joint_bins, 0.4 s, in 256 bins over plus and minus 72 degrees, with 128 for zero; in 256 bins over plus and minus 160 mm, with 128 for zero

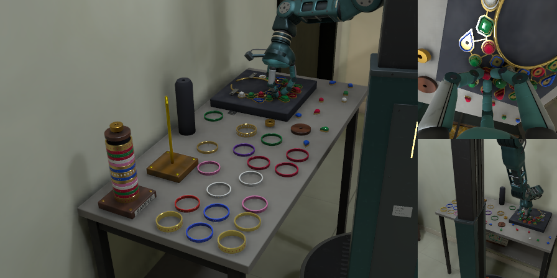R joints -67 18 60 40 -84 78, 166 376 50, 0 0 -100, 95 -31 0, 14, tips 0 -16 152, 13 8 152, -13 7 152. Torso joints 830. Base. Camera -1338 158 739, 83 25 -49, 26 -96 -5

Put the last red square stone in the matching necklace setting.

128 128 128 128 128 128 21 128 125 129 131 130 129 124 130 129 128 128 128 128
